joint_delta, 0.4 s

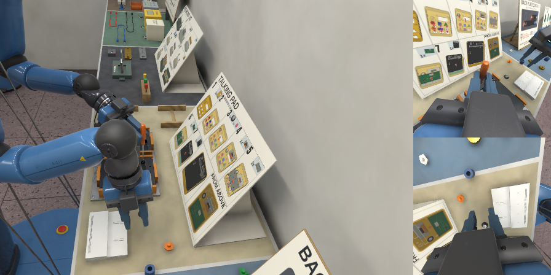R joints 22 -6 127 0 -112 70, 382 -338 79, 14 -6 -99, -99 3 -15, 29. L joints -39 -20 121 13 -32 -14, 406 -79 125, 65 -68 -34, -72 -69 -1, 13. Torso joints 669. Base. Camera 366 -817 667, 25 77 -58, 97 -22 12

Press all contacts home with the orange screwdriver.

L509495499517504482487 B500500500
